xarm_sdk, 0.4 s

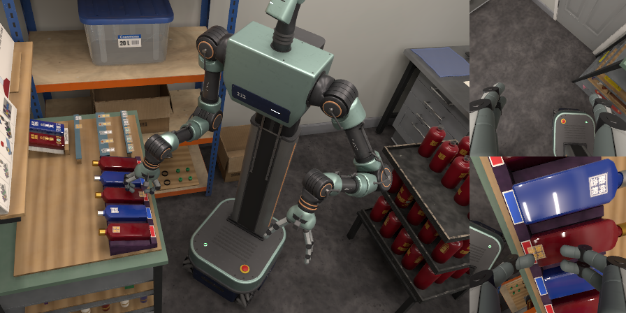R 447 -275 77, 22 -21 -95, 56 -77 30, 34, tips 0 -26 130, 12 25 131, -12 25 131. L 421 311 212, 43 0 -90, 0 -100 0, 126, tips 0 75 145, 12 -74 147, -12 -74 147. Base. Camera 1209 422 1331, -65 -29 -71, -52 85 13
right.set_servo_cartesian([447.4, -275.1, 77.3, 162.3, -2.9, 37.2])
right.set_gripper_position(232)
right.move_thumb(0.0, -26.5, 130.0)
right.move_index(11.5, 25.0, 130.7)
right.move_middle(-11.5, 25.0, 130.7)
left.set_servo_cartesian([421.1, 310.7, 212.0, 179.8, -25.7, 0.2])
left.set_gripper_position(850)
left.move_thumb(0.0, 75.1, 145.4)
left.move_index(11.5, -74.1, 146.5)
left.move_middle(-11.5, -74.1, 146.5)
base.move(0.0, 0.0, 0.0)

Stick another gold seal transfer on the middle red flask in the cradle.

right.set_servo_cartesian([437.5, -264.0, 62.0, 161.9, 0.5, 48.6])
right.set_gripper_position(231)
right.move_thumb(0.0, -26.6, 130.0)
right.move_index(11.5, 25.0, 131.1)
right.move_middle(-11.5, 24.8, 130.1)
left.set_servo_cartesian([421.2, 310.7, 212.0, 179.8, -25.7, 0.2])
base.move(0.0, -0.1, 0.0)
